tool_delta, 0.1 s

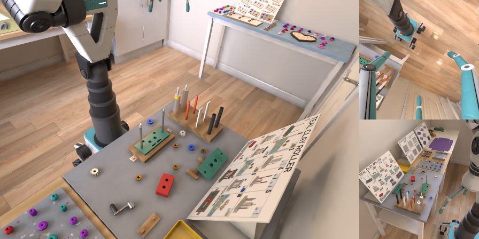R -33 269 998, 0 100 1, 64 0 77, 175, tips 0 -96 200, 83 48 200, -83 48 200. Base. Camera 637, 7 69 72, 100 -10 0

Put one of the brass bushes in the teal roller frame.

R460447500500500500500 B500500500
